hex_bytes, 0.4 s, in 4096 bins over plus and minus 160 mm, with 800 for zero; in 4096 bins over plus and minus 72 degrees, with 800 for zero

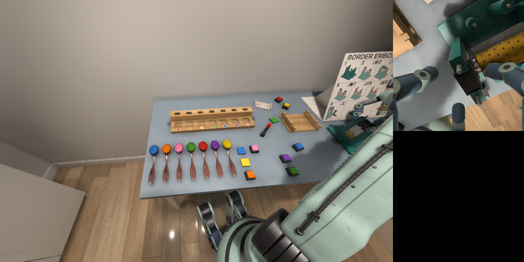R 653 379 327, -1 100 -3, 59 -2 -81, 62, tips 0 -36 147, 39 22 146, -31 18 147. Base. Camera 507, 0 80 60, 100 0 0

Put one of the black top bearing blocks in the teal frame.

7D37FC5BA7FD8037C764B8007A680085A8367FC7AD825800800800800
